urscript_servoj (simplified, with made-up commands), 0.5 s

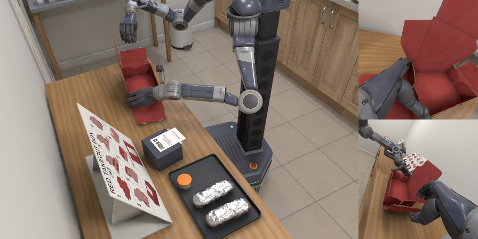R joints 52 47 -41 85 92 -93 -55, 494 -200 163, 10 40 -91, 31 86 41, 51, tips 15 14 125, 21 80 125, 4 80 126, -12 81 122, -27 83 109. L joints 74 43 -93 96 78 -39 32, 501 106 56, -2 -84 -54, -100 -4 9, 96, tips 18 37 106, 21 -130 107, 4 -130 108, -13 -131 104, -31 -125 83. Torso joints 586. Base. Camera 558 1266 916, -13 -73 -67, -97 24 -6
right: servoj([0.9056, 0.8234, -0.7167, 1.4886, 1.6031, -1.6156, -0.9579])
right: rq_move(121)
right: set_thumb([0.015, 0.014, 0.125])
right: set_index([0.021, 0.080, 0.125])
right: set_middle([0.004, 0.080, 0.126])
right: set_ring([-0.012, 0.081, 0.122])
right: set_little([-0.027, 0.083, 0.109])
left: servoj([1.2862, 0.7515, -1.6261, 1.6812, 1.3693, -0.6894, 0.5532])
left: rq_move(0)
left: set_thumb([0.018, 0.037, 0.106])
left: set_index([0.021, -0.130, 0.107])
left: set_middle([0.004, -0.130, 0.108])
left: set_ring([-0.013, -0.131, 0.104])
left: set_little([-0.031, -0.125, 0.083])
set_torso([0.586])
set_base([0.000, 0.000, 0.0000])

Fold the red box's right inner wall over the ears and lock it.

right: servoj([0.7662, 0.9631, -0.6428, 0.8539, 1.8503, -1.8839, -1.5233])
right: rq_move(116)
right: set_thumb([0.015, 0.012, 0.125])
left: servoj([1.3083, 0.7228, -1.6476, 1.6734, 1.3717, -0.6619, 0.4877])
left: set_thumb([0.001, 0.031, 0.109])
left: set_index([0.020, -0.127, 0.109])
left: set_middle([0.004, -0.130, 0.109])
left: set_little([-0.030, -0.125, 0.084])
set_base([0.000, 0.000, -0.0002])
